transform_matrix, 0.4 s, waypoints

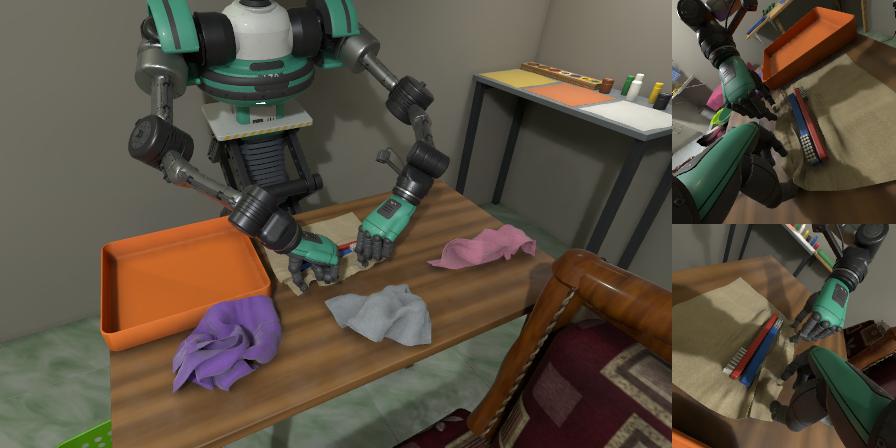R 613 -103 15, 1 -1 -100, 2 100 -1, 20, tips 15 24 123, 15 73 125, 7 44 73, -10 40 65, -21 39 58. L 598 38 14, -1 0 -100, -19 98 0, 21, tips 15 -21 124, 16 -72 125, 7 -43 73, -10 -41 65, -21 -39 58. Base. Camera 1140 -333 541, -73 38 -56, 46 89 1
right matrix: -1.000 0.018 0.008 0.613 0.018 1.000 -0.011 -0.103 -0.008 -0.011 -1.000 0.015; gripper: 0.020; thumb: 0.015 0.024 0.123; index: 0.015 0.073 0.125; middle: 0.007 0.044 0.073; ring: -0.010 0.040 0.065; little: -0.021 0.039 0.058
left matrix: -0.982 -0.190 -0.007 0.598 -0.190 0.982 -0.005 0.038 0.007 -0.003 -1.000 0.014; gripper: 0.021; thumb: 0.015 -0.021 0.124; index: 0.016 -0.072 0.125; middle: 0.007 -0.043 0.073; ring: -0.010 -0.041 0.065; little: -0.021 -0.039 0.058
base: 0.000 0.000 0.000

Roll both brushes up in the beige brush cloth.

right matrix: -1.000 0.018 0.007 0.613 0.017 1.000 -0.013 -0.103 -0.008 -0.013 -1.000 0.014; gripper: 0.003; thumb: 0.016 0.034 0.122; index: 0.016 0.062 0.124; middle: 0.007 0.044 0.068; ring: -0.010 0.040 0.061; little: -0.020 0.039 0.055
left matrix: -0.984 -0.177 -0.011 0.598 -0.177 0.984 -0.002 0.037 0.012 0.000 -1.000 0.013; gripper: 0.004; thumb: 0.016 -0.033 0.123; index: 0.016 -0.060 0.124; middle: 0.007 -0.043 0.068; ring: -0.010 -0.041 0.061; little: -0.021 -0.040 0.054
